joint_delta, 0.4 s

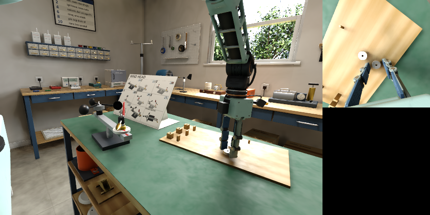R joints 15 60 16 70 -17 53 -142, 644 -65 34, -1 0 -100, -56 -83 0, 46. Torso joints 456. Base. Camera 122 -257 294, 68 70 -23, 72 -69 2

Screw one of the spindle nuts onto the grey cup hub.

R500500500500500499500473
